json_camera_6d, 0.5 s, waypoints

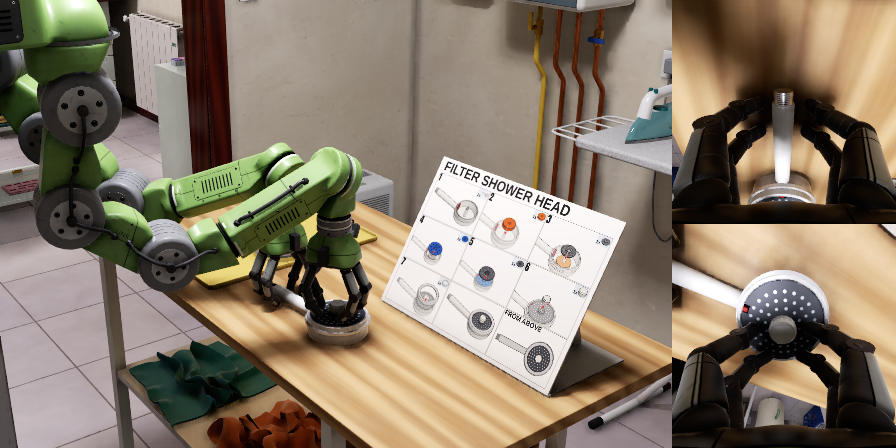R -3 150 1618, 0 93 37, 91 16 -39, 47, tips 18 -34 146, 18 30 146, -18 22 146, -18 -22 146. L -101 132 1766, 0 93 38, 78 -24 58, 43, tips 19 29 146, 18 -30 146, -18 -29 146, -18 29 147. Base. Camera 806, 0 -93 -38
{"right": {"position": [-0.003, 0.150, 1.618], "rotation": [0.420, -0.340, 0.842, 0.908, 0.157, -0.389], "gripper": 0.047, "thumb": [0.018, -0.034, 0.146], "index": [0.018, 0.030, 0.146], "middle": [-0.018, 0.022, 0.146], "ring": [-0.018, -0.022, 0.146]}, "left": {"position": [-0.101, 0.132, 1.766], "rotation": [-0.627, -0.291, 0.723, 0.779, -0.239, 0.580], "gripper": 0.043, "thumb": [0.019, 0.029, 0.146], "index": [0.018, -0.030, 0.146], "middle": [-0.018, -0.029, 0.146], "ring": [-0.018, 0.029, 0.147]}, "base": [0.000, 0.000, 0.000]}

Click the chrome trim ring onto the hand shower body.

{"right": {"position": [-0.003, 0.150, 1.618], "rotation": [0.420, -0.339, 0.842, 0.907, 0.158, -0.389], "gripper": 0.111, "thumb": [0.018, -0.065, 0.147], "index": [0.018, 0.066, 0.147], "middle": [-0.018, 0.064, 0.146], "ring": [-0.018, -0.064, 0.147]}, "left": {"position": [-0.101, 0.132, 1.766], "rotation": [-0.627, -0.292, 0.722, 0.779, -0.239, 0.580], "gripper": 0.062, "thumb": [0.019, 0.039, 0.147], "index": [0.018, -0.040, 0.147], "middle": [-0.018, -0.039, 0.147], "ring": [-0.018, 0.039, 0.147]}, "base": [0.000, 0.000, 0.000]}
